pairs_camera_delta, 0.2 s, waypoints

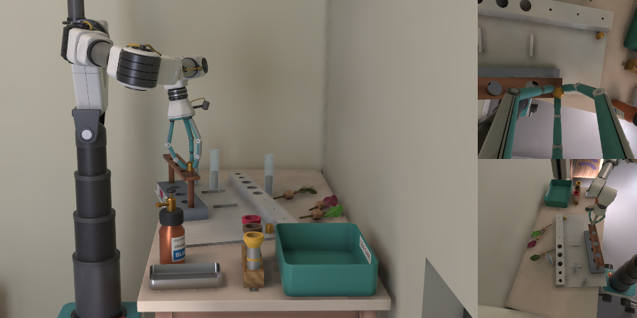R -148 17 2150, 17 97 15, -19 18 -97, 18, tips 0 -14 199, 14 9 199, -14 8 199. Base. Camera 705, 0 -97 -24

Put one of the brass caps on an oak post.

position x=+0 y=+6 z=+1 rotation rx=-0.2 ry=-0.1 rz=+0.2 grip=-15 thumb thumb_x=+0 thumb_y=+12 thumb_z=-4 index index_x=-15 index_y=-10 index_z=-6 middle middle_x=+16 middle_y=-10 middle_z=-7 | base forward=+0 left=+0 turn_left=+0.0
